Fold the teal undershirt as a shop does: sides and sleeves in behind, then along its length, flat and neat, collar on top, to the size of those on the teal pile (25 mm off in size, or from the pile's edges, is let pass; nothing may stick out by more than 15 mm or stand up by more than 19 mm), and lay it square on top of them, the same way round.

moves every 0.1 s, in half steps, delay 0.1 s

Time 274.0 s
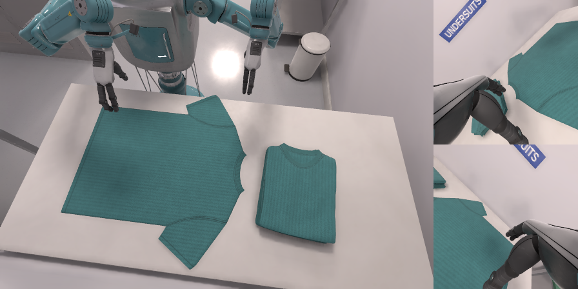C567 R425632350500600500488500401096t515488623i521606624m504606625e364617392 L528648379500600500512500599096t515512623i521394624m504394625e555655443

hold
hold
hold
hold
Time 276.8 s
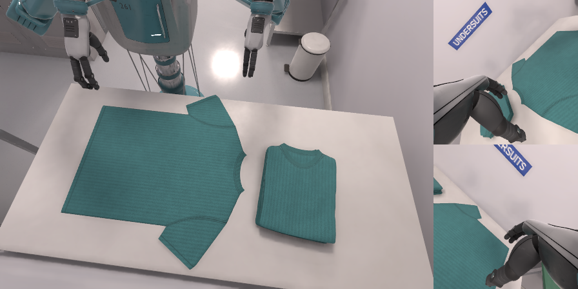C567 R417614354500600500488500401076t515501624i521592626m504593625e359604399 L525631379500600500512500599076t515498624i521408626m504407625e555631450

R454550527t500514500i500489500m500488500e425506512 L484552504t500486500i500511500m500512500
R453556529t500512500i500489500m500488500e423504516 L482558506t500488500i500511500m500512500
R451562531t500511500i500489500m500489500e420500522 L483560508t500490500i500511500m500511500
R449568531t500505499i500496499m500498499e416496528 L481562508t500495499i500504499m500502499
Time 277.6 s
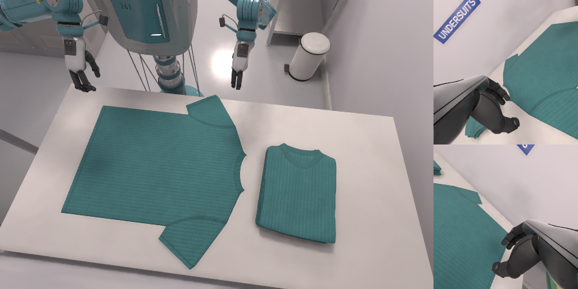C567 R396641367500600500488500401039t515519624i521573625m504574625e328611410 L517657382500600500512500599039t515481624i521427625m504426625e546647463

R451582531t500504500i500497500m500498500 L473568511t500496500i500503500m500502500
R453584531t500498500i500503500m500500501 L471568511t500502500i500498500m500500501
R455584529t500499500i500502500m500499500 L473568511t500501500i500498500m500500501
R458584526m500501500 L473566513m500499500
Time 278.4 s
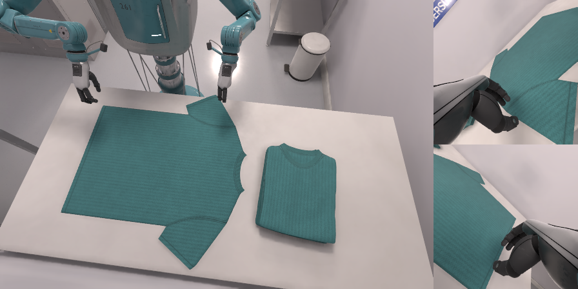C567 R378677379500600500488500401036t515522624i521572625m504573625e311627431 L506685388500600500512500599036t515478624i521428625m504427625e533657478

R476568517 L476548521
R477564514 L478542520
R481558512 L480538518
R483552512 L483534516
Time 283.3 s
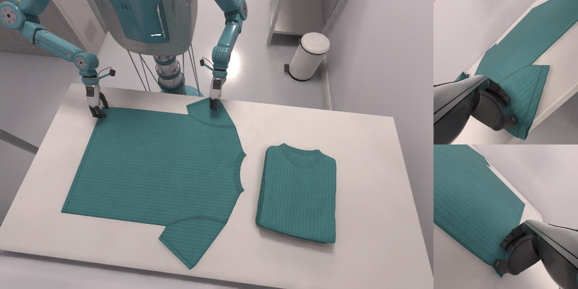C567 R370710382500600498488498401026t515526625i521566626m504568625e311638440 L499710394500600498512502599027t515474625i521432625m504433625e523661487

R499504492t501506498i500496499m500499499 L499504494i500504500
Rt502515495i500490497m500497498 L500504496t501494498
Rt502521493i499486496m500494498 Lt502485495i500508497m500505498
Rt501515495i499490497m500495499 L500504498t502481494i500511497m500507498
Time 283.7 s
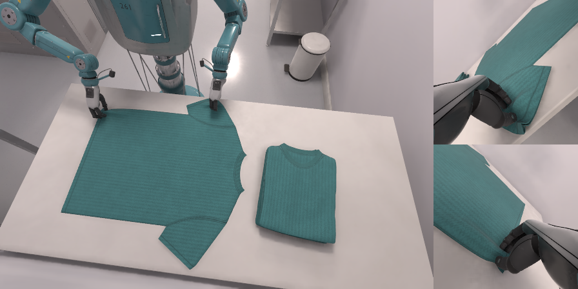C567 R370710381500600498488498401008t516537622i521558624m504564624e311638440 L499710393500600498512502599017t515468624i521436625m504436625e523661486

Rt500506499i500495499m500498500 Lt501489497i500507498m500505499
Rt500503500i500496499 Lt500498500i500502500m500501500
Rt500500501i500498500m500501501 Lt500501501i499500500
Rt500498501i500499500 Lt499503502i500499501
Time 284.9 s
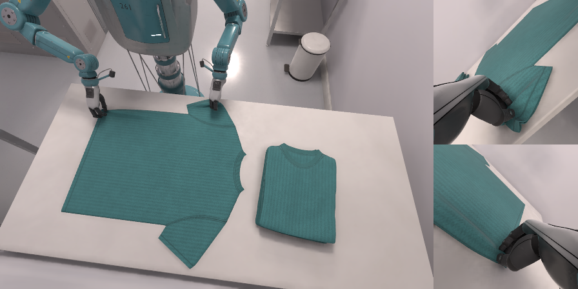C567 R370710381500600498488498401004t515539623i521555624m504560625e311638440 L499710393500600498512502599005t515461623i521441625m504442625e523661486

Rt503523490i499484493m500492497 Lt503478490i499514494m500508496
Rt503523489m500493497
Ri499483492 Li499515494
Rt503523489 Lt503479490m501505498
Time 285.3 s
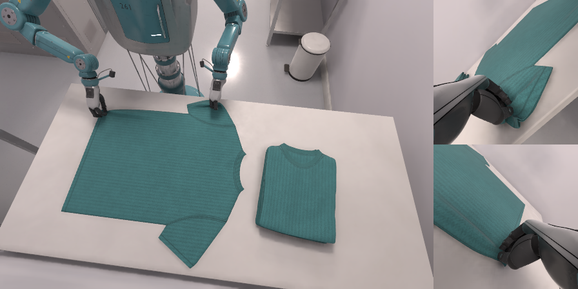C567 R370710381500600498488498401000t515542622i520555624m504556623e311638440 L499710393500600498513502599000t516457622i521443624m504446623e523661487

Lm501506498
R498502498m501493497
Ri503482493 Lt503478490i500516494
Li500516493
Li500517493m500507497
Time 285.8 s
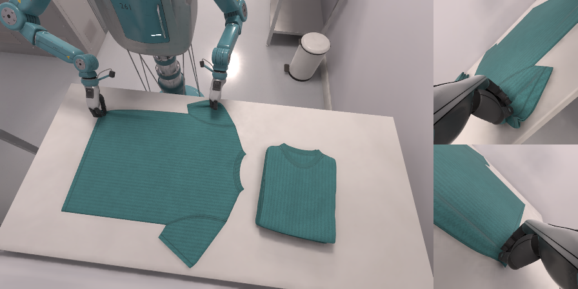C567 R370710381500600498488498401000t514541623i516554624m504555624e311638440 L499710393500600498513502599000t516457622i520443624m505446623e523661487

Rt505524489i503482492 L500502498t503478489
hold
Lt502477489
hold
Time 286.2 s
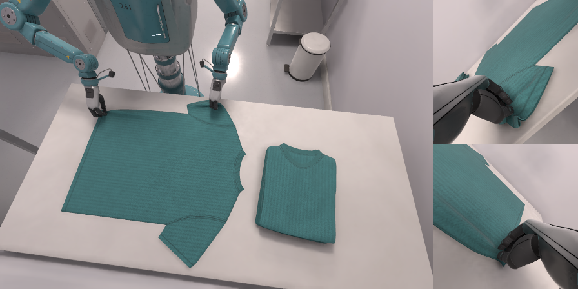C567 R369710381500600498488498401000t516542623i524553625m504555623e311638440 L499710392500600498512502599000t516457622i522443625m504447623e523661486

Rt503524489m500493498
R500500500 L500496498m500507497
R500496498m500493497 L499488494
R500492496502500500500t503524488i495482492 L499478490i498518492
R499486494 L499472488502500500500
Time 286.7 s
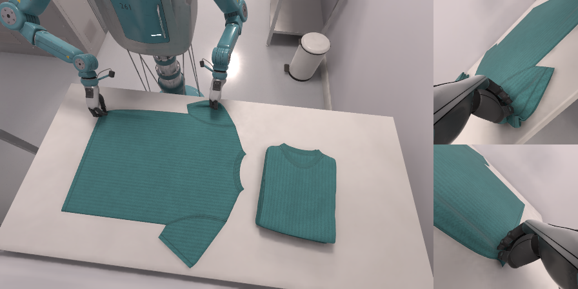C567 R369709381500600498488498401000t515543623i524553625m504554624e311638440 L499709392500600498513502599000t516456623i522443625m504448623e523661485

R499484492m501493497 L499468488
R497482492502500500500t504525488 L499466486i495517493m501507497
R497482492i497481491 L499468486502500500500t502477489
R497484492m500492497 L499470488
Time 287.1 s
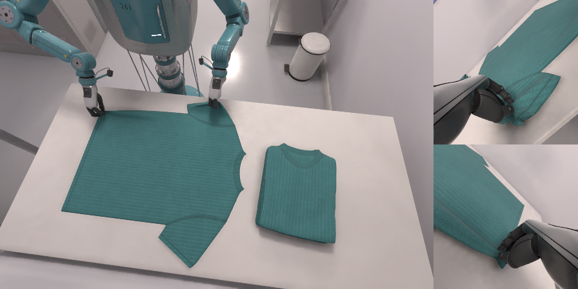C567 R369706379500600500488500401000t514543623i522553625m504554624e310636439 L498702389500600499512501599000t516456622i522444625m504448623e525662480

R497488494 L501474490t503477488i499519492
R498490496502500500500 L501480492
Rm501492496 L500490496
R500498498 Lt501476488m501507497
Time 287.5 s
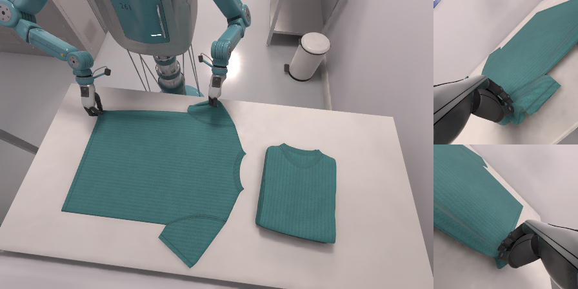C567 R369703378500600500488500401000t514542623i522553625m503554624e310635438 L498697387500600500513500599000t518455623i525444625m504448624e527662477

Ri497480491
hold
Lt501476488
Rt504526487
hold
Lm500508496
R500498498 L499492494502500500500
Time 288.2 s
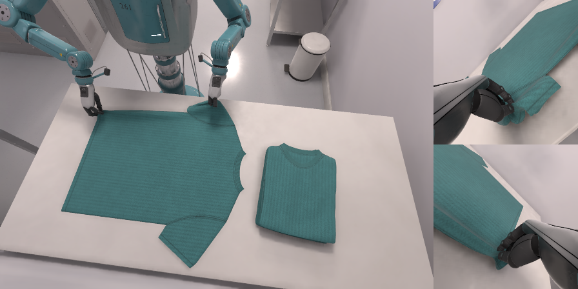C567 R369703378500600500488500401000t514542623i523552625m504554624e310635438 L498697387500600500513500599000t518455623i525444625m505448624e527662477

R500496496502500500500 L498482484
R499494492 L497474472502500500500
R497492488504500500500 L497468466504500500500
R497488486504500500500 L496462460
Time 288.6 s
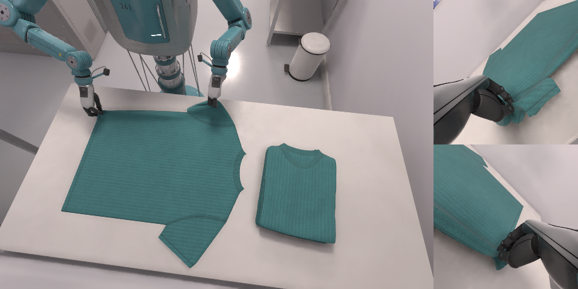C567 R368702377500600502488502401000t514542623i523552625m504554624e310634437 L498693383500600501513499599000t518455623i525444625m504449624e528663469

R498488484506500499500 L495458454504500500500
R498488482506500499500e504484481 L495458446506500499500
R498488478506500499500 L494458440506500499500
R496490476508500499500 L494456436506500499500
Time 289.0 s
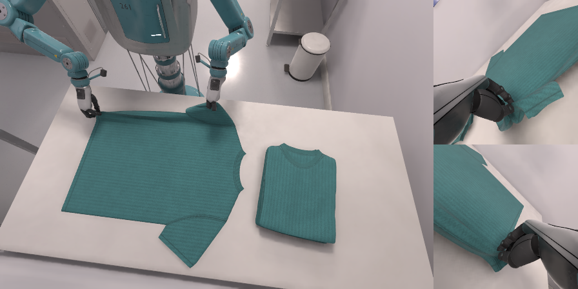C567 R368700374501600506488506401000t514542623i523552625m504554624e311631434 L496684373501600505512495599000t518455623i525444625m504449624e528663451

R496490476510500499500 L493454434508500499500
R497490472510500499500 L493458430508500499500
R497492470510500499500 L493464428508500499500
R497494472512500499500 L493476430508500499500
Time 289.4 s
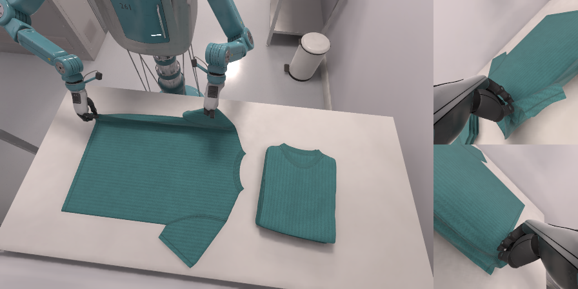C567 R367698369502599512488512401000t514542623i523552625m504554624e312629431 L495676360501600510512490599000t518455623i525444625m504449624e526660436

R497498474512500499500 L491488433508500499500
R497500474512500499500 L492500437508500499500
R498502476512500499500 L494510440510500499500
R498504478512500499500 L495518446508500499500
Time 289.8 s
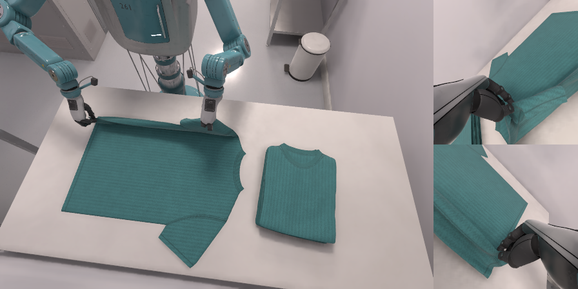C567 R367697363503597522488522403000t514542623i523552625m504554624e316628425 L493673345502598518512482598000t518455623i525444625m504449624e519653417

R498506480510500499500 L495522452506500499500
R498506484508500499500 L496522460506500497500
R499506488508500499500 L497520468
L498514480502500500500
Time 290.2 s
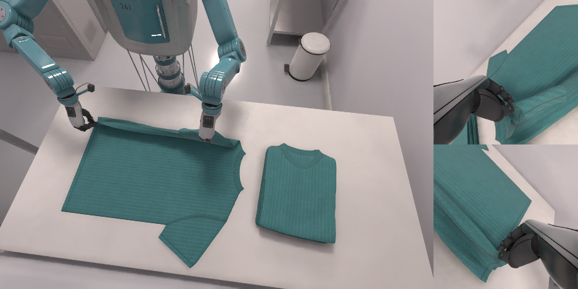C567 R366698360504596529489529405000t514542623i523552625m504554624e320628422 L492678335503597524512476596000t518455623i525444625m504449624e514650410

R500500498 L499506492
hold
hold
hold
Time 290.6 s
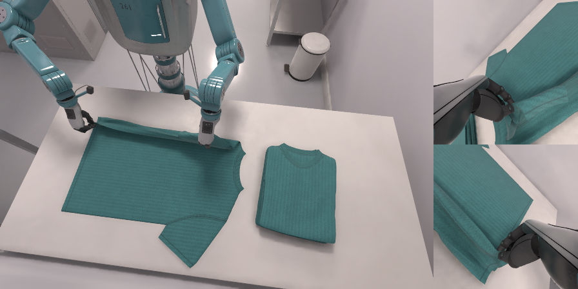C567 R366698359504595531489531406000t514542623i523552625m504554624e320628422 L492679333503597524512476596000t518455623i525444625m504449624e514650409

hold
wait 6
R499502494502500500500 L499506494
R499502488504500500500 L499512486
R498504482504500500500 L498518478502500500500
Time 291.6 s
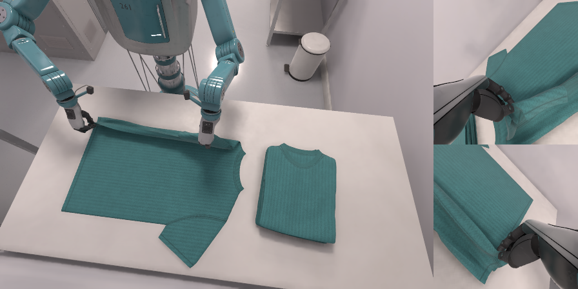C567 R366699359504595531489531406000t514542623i523552625m504554624e320628422 L492680333503597524512476596000t518455623i525444625m504449624e513650409

R498504480504500500500 L497522474
R498506476506500499500 L497526472502500500500
R497506472506500499500 L497530470502500500500
R497508470506500499500 L497534468502500500500
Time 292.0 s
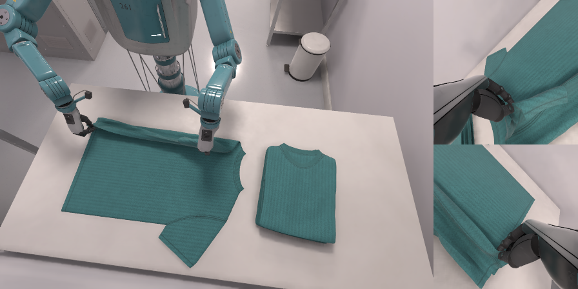C567 R365700354504593535489536407000t514542623i523552626m504554624e326628418 L491685327503597526512474596000t518455623i525444625m504449624e509647405

R497508470506500499500 L497536466502500498500
R497510472504500500500 L495538468
R497512474504500500500 L497538470
R498514476504500500500 L497536474
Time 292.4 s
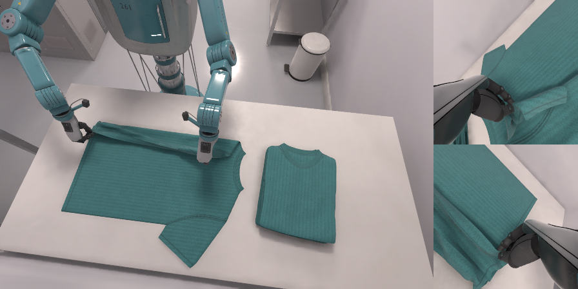C567 R365702348505592539489539409000t514542623i523552626m504554624e332629413 L490693321504596528512472595000t518455623i525444625m504449624e503643400

R498512478504500500500 L498532476
R498510482 L498526482
R499506488502500500500 L499520486
R499504494
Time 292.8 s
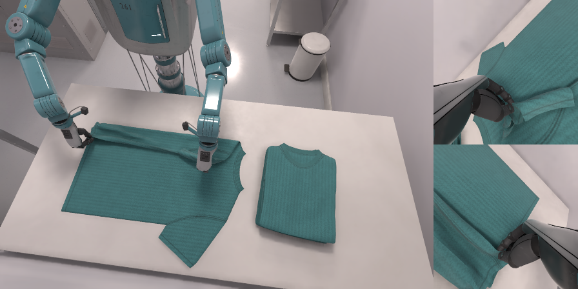C567 R364704344505591542490542410000t514542623i523552626m504554624e338630411 L490700316504596528512472595000t518455623i525444625m504449624e499639396

L500502496
hold
L500500500
hold
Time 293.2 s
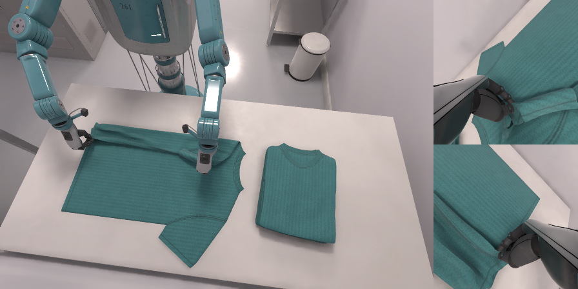C567 R364704343505591542490542410000t514542623i523552626m504554624e339630410 L489701315504596527512473595000t518455623i525444625m504449624e498639396

hold
R498500500
R498500498
hold
hold
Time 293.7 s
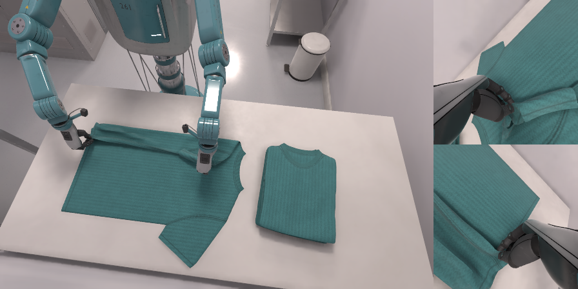C567 R364705343505591542490542410000t514542623i523552626m504554624e339630410 L490701315504596527512473595000t518455623i525444625m504449624e498639396

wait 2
R500502500498500500500 L500504496
R500504500496500500500 L499508490498500500500
R498506500494500501500 L499512486496500502500
R500506498494500501500 L498512482494500501500
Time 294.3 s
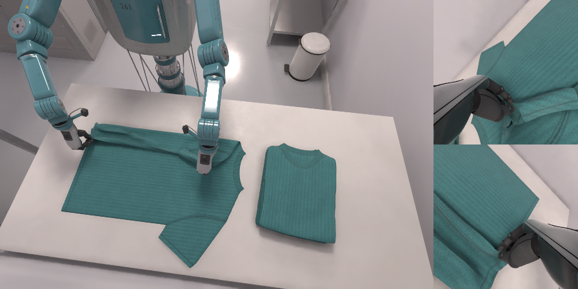C567 R364705343505591541489541409000t514542623i523552626m504554624e338630411 L490702315504596527512473596000t518455623i525444625m504449624e497638395

R500506498494500501500e492496503 L500514480492500501500
R500506498492500501500 L498514480492500501500
L497514486
R500504500496500500500 L499508492496500498500
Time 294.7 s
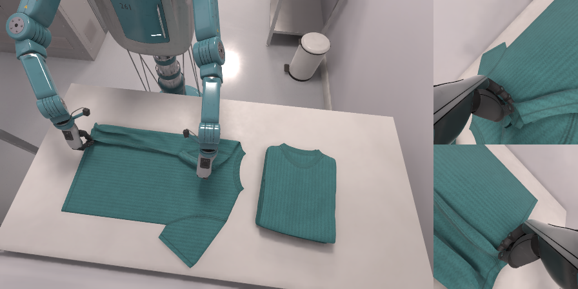C567 R364706343505593535489536407000t514542623i523552626m504554624e336630412 L489705310502598522512478597000t518455623i525444625m504449624e492629390

Le489482491
R500502500
hold
L500502500
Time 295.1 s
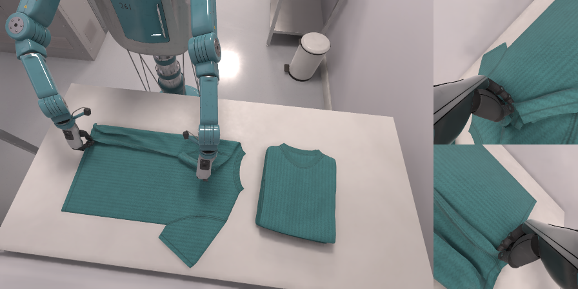C567 R364707342504594534489535407000t514542623i523552626m504554624e336630412 L489706310503598521512479597000t518455623i525444625m504449624e491627389

hold
hold
hold
R500500498498500500500 L500500498498500500500e504510502
R500500496494500501500t504520491i497486493m501496497 L500500496t500482491i495514494m500503498e509518507
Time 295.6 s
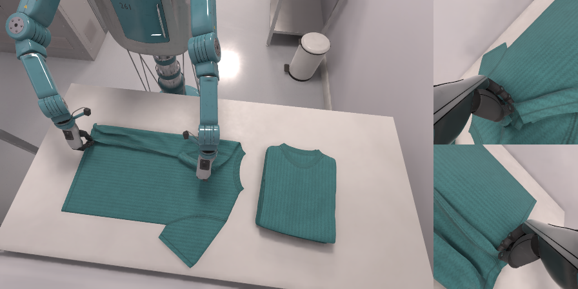C567 R364707342504594534489534407000t514542623i523552626m504554624e336630412 L489706309503598520512480597000t518455623i525444625m504449624e491628390

R500500496492500501500t502503498i498501498m500505500 L499500494496500502500t498500498i496502498m500493500e506512503
R500500496490500501500t501485501i499514500m500513501 L499500490494498503500t498517501i498490500m500484501e502502500
R497500494490500501500t501480502i499516500m500514501 L499500490492498501500t498522502i499486500m500486501e502506504
R499500492488500501500t500480502i499517500m500512501 L501500490492500501500t499522502i498485500m500487501e507516507
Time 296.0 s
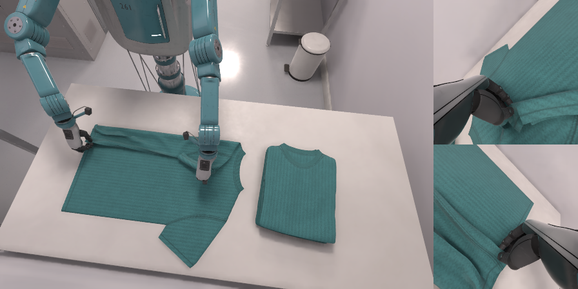C567 R364707341504596528489528405009t515536623i522560625m504562625e334630413 L489706308502599517512483598009t516463623i522440625m504439624e492629390

R499498492488500501500t500491500i499508500 L499502490492500501500t500510501i499493500e509518509
R499500492488500501500i499502500m500502500 L499502490492500501500e509516509
R499500492488500501500 L499500492492500501500t500499500e507516509
R501500494490500501500 L499500494492500501500e505512508
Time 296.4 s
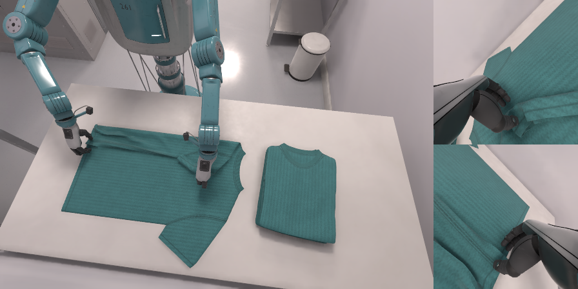C567 R363707339502598519489519402032t515523624i521571625m504571625e332631415 L488706305501599510512489599034t515478624i521429625m504429625e493633392

R500500496492500501500 L499500494494500501500e503508506
R500500496494500501500 L500500496496500500500e500506504
Le500504502
hold
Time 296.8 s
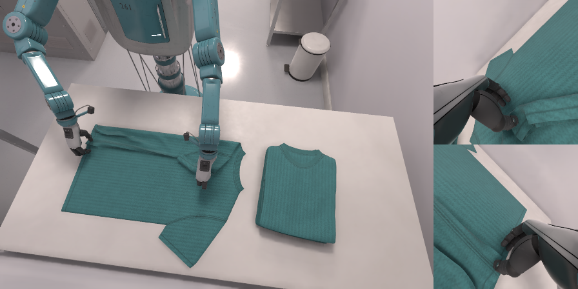C567 R363707338502599514488514402032t515523624i521570625m504571625e331631415 L488706304501600507512493599033t515477624i521429625m504429625e494635393

hold
R500490502 L500490500
R500480502 L500480500
R502472502 L500474504502502500500
